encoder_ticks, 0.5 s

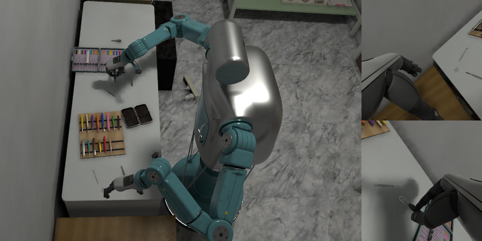R joints 45 58 -44 118 32 -79 43, 509 -322 233, 0 -20 -98, 100 2 -1, 2, tips 15 34 124, 16 58 125, 6 44 72. L joints 34 60 -12 131 51 -90 40, 465 322 334, 0 0 -100, -100 0 0, 96, tips 15 12 123, 21 -106 124, 4 -106 125. Torso joints 256. Base. Camera 471 874 1598, -15 -56 -82, -99 9 13
2559,2711,1543,3395,2414,1147,2539,2,15,34,124,16,58,125,6,44,72,2431,2735,1910,3535,2630,1019,2505,96,15,12,123,21,-106,124,4,-106,125,256,0,0,2048

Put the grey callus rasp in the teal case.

2505,2857,1593,3287,2490,1314,2435,0,15,35,123,16,57,125,6,44,72,2432,2734,1909,3534,2630,1018,2505,96,15,12,123,21,-106,124,4,-106,125,256,0,0,2048
